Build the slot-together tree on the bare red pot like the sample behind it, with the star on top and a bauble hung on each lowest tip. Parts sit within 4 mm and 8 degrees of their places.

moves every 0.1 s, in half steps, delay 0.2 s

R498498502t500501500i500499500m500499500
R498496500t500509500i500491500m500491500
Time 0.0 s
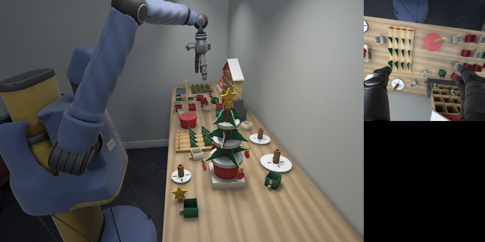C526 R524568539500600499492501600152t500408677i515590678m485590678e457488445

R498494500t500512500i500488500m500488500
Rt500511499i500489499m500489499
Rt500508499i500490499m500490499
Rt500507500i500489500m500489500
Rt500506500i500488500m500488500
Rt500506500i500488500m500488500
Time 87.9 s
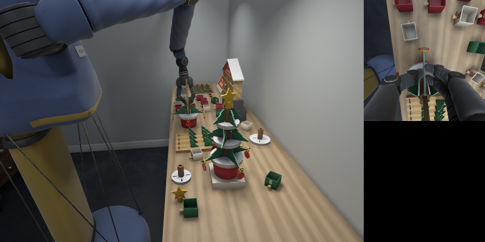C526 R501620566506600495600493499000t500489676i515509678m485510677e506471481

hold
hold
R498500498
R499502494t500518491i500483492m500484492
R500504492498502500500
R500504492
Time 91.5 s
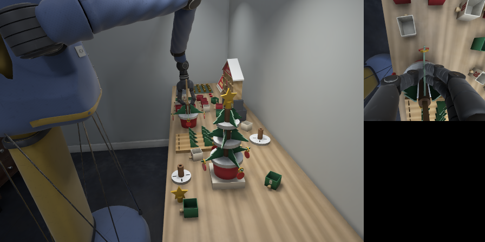C526 R502626564507600494600493498000t500489676i515509678m485510677e507475482

hold
hold
hold
hold
hold
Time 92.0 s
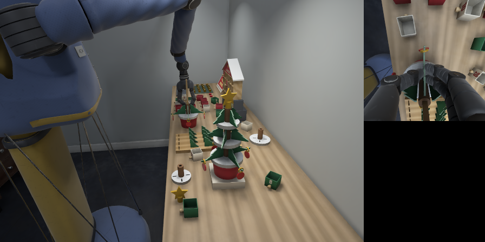C526 R502626564507600494600493498000t500489676i515509678m485510677e507475482

hold
hold
hold
hold
hold
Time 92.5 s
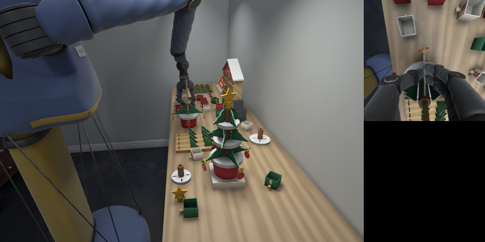C526 R502626564507600494600493498000t500489676i515509678m485510677e507475482

hold
hold
hold
hold
hold
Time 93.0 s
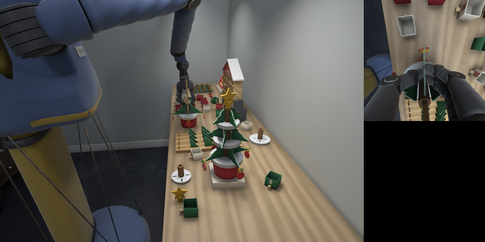C526 R502626564507600494600493498000t500489676i515509678m485510677e507475482

hold
Rm500485493
hold
hold
hold
hold
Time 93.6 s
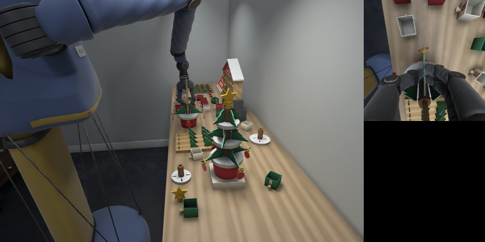C526 R502626564507600494600493498000t500489676i515509678m485510677e507475482

hold
hold
hold
hold
hold
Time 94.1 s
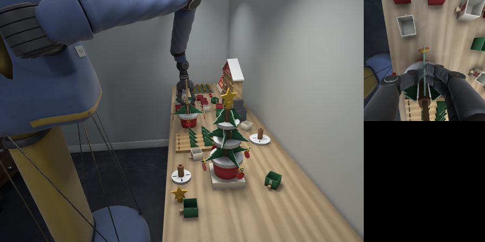C526 R502626564507600494600493498000t500489676i515509678m485510677e507475482

hold
hold
hold
hold
hold
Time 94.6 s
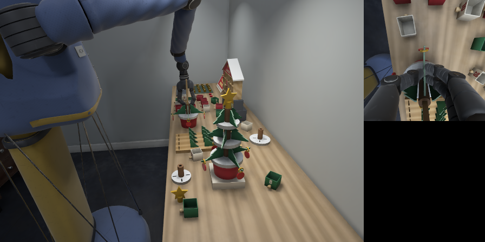C526 R502626564507600494600493498000t500489676i515509678m485510677e507475482

Rt500511495i500489495m500491496
R498498500498500500500t500502499i500498499m500498499
Rt500499500i500501500m500501500
R498496500500500500500t500498500i500503500m500502500
R498480502t500497500i500503500m500503500
R499462504t500494500i500508500m500506500
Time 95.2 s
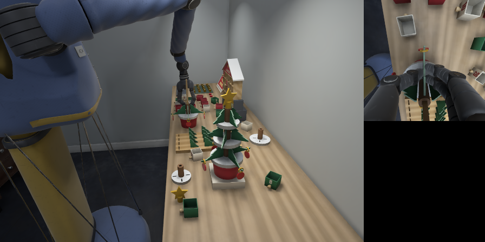C526 R502626564507600493600493498001t500487676i515511678m485512677e507475482

R499450506t500487500i500513500m500512500
R498450508500502500500t500489500
R498460508500506500500
R498470508500514500500m500503501
R498478510500530500500
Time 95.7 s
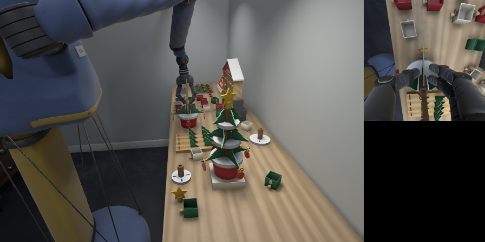C526 R502615565507600493600493497025t500475676i515523678m485523677e506467481

R497484514502546502500
R496488516502556502500
R497490514502560500500
R496492516502562500500
R496496516502564500500
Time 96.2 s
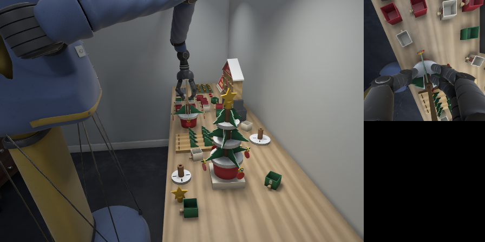C526 R502611569503600493591494460029t500474676i515525678m485525678e508472479

R498500516502568500500
R498502516502570498500
R498506516502568498500
R498508516502566498500
R499510514502560498500
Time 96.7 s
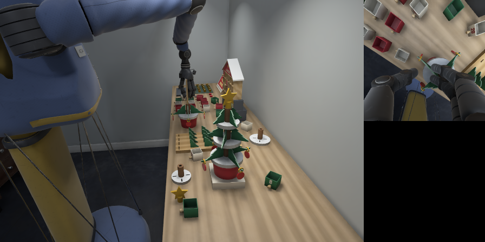C526 R501611573499600494549496413029t500474676i515525678m485525678e511482478

R500512510502556498500
R498514510502560498500e505534497
R498514508500566498500e496508507
R496514507500570498500e499514504
R496512507501572496500e505534497
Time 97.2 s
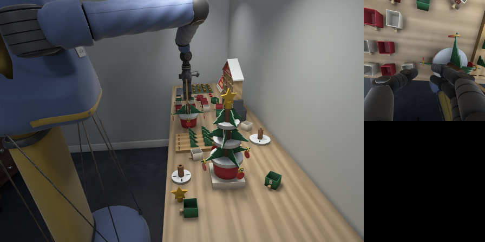C526 R502615577498600497492497400029t500474676i515525678m485525678e512490478

R499514504501570496500e505532495
R500514502500570498500e500508502
R498512502500570498500e497512505
R498512502498570498500e499528504
R498514502498570498500e499522506
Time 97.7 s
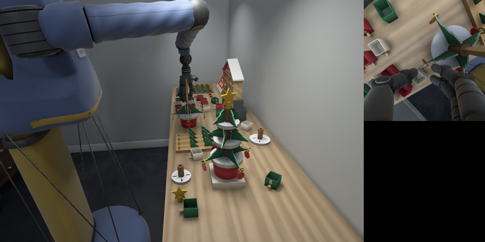C526 R502619578499600499431499427029t500474676i515525678m485525678e512495478

R500510502499570496500
R496514501498570498500
R498514500498568498500e495506511
R500512500498558498500e490482518
R498508502498546498500e495498513
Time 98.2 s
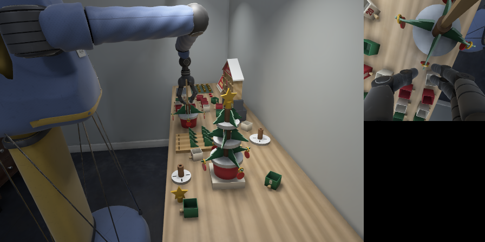C526 R501623579500600498401500486029t500474676i515525678m485525678e511500479

R496512499498528500500e496518507
R498510500500512500500
R498506500500504500500
R498502498
R498498500500500500500
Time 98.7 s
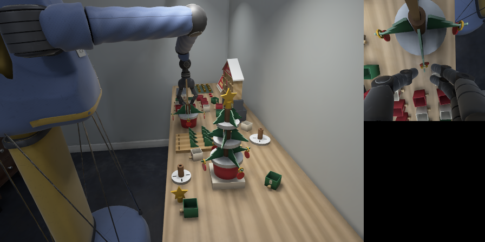C526 R502627579501600497401501516029t500474676i515525678m485525678e510501481

hold
hold
hold
R498506500
R498516500500502500500
R498522500
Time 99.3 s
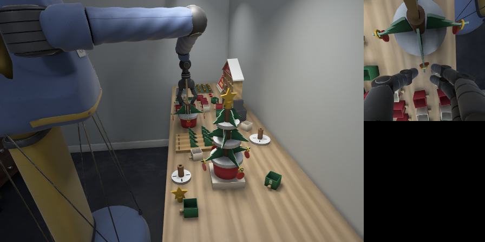C526 R502628579501600497401501516029t500474676i515525678m485525678e510501481

R500522500500502500500
R498520502500504500500
R498516502
R498508500
hold
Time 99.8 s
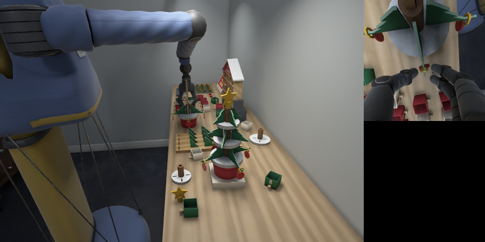C526 R502634579500600497402501519029t500474676i515525678m485525678e510506482

hold
hold
Rt500504501i500495500m500494500
hold
Rt500505500i500495500m500494500
Rt500506500i500495500m500494500
